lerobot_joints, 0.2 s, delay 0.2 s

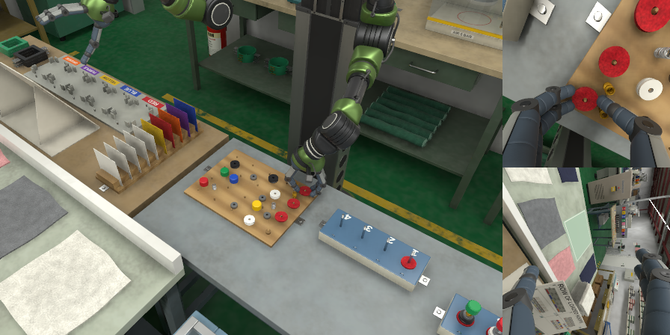R joints 14 16 117 0 -109 0, 648 -363 402, 87 -22 -44, 43 -11 90, 126, tips 0 -75 146, 12 74 147, -12 74 147. L joints 15 -12 92 40 -73 95, 399 233 18, 0 0 -100, 49 -87 0, 28, tips 0 23 145, 12 -23 147, -12 -22 147. Torso joints 819. Base. Camera 1138 626 897, -56 -45 -69, -61 79 -1
{"right_j1.pos": 14.1, "right_j2.pos": 15.5, "right_j3.pos": 117.2, "right_j4.pos": 0.1, "right_j5.pos": -108.7, "right_j6.pos": -0.1, "right_grip.pos": 100, "right_thumb_x.pos": 0.0, "right_thumb_y.pos": -74.9, "right_thumb_z.pos": 145.6, "right_index_x.pos": 11.5, "right_index_y.pos": 73.7, "right_index_z.pos": 146.7, "right_middle_x.pos": -11.5, "right_middle_y.pos": 73.7, "right_middle_z.pos": 146.7, "left_j1.pos": 14.6, "left_j2.pos": -11.7, "left_j3.pos": 92.2, "left_j4.pos": 40.4, "left_j5.pos": -73.2, "left_j6.pos": 94.8, "left_grip.pos": 22, "left_thumb_x.pos": 0.0, "left_thumb_y.pos": 22.5, "left_thumb_z.pos": 145.1, "left_index_x.pos": 11.5, "left_index_y.pos": -23.0, "left_index_z.pos": 146.8, "left_middle_x.pos": -11.5, "left_middle_y.pos": -22.0, "left_middle_z.pos": 146.7, "t1.pos": 818.7, "forward.pos": 0.0, "left.pos": 0.0, "turn_left.pos": 0.0}

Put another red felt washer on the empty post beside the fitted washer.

{"right_j1.pos": 14.1, "right_j2.pos": 15.5, "right_j3.pos": 117.2, "right_j4.pos": 0.0, "right_j5.pos": -108.7, "right_j6.pos": -0.1, "right_grip.pos": 100, "right_thumb_x.pos": 0.0, "right_thumb_y.pos": -74.8, "right_thumb_z.pos": 145.6, "right_index_x.pos": 11.5, "right_index_y.pos": 73.6, "right_index_z.pos": 146.8, "right_middle_x.pos": -11.5, "right_middle_y.pos": 73.6, "right_middle_z.pos": 146.8, "left_j1.pos": 19.9, "left_j2.pos": -11.4, "left_j3.pos": 100.4, "left_j4.pos": 39.2, "left_j5.pos": -80.3, "left_j6.pos": 99.9, "left_grip.pos": 10, "left_thumb_x.pos": 0.0, "left_thumb_y.pos": 18.7, "left_thumb_z.pos": 144.4, "left_index_x.pos": 11.5, "left_index_y.pos": -18.7, "left_index_z.pos": 145.5, "left_middle_x.pos": -11.5, "left_middle_y.pos": -19.7, "left_middle_z.pos": 146.1, "t1.pos": 818.7, "forward.pos": 0.0, "left.pos": 0.0, "turn_left.pos": 0.0}
